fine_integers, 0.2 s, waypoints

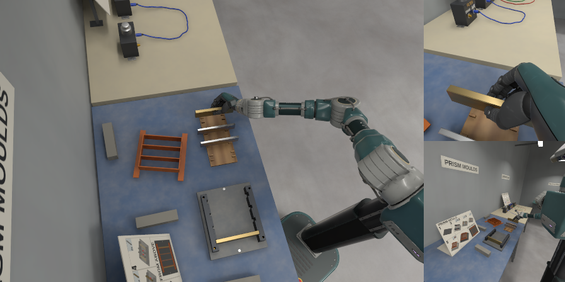R 124 -751 91, 54 -25 -80, -42 -91 0, 9, tips 15 33 124, 21 57 126, 4 57 125, -12 56 122, -28 65 109. Base. Camera 645 -264 1294, -32 -28 -91, -78 61 8
12429,-75105,9143,27948,-6210,9260,863,1473,3297,12386,2127,5655,12555,449,5664,12516,-1218,5618,12194,-2773,6501,10884,0,0,0

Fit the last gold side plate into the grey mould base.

12427,-75133,9320,27942,-6191,9287,0,1722,5571,11513,1988,4364,12025,471,5032,12229,-1171,5222,12035,-2784,6573,10886,-9,-20,-1
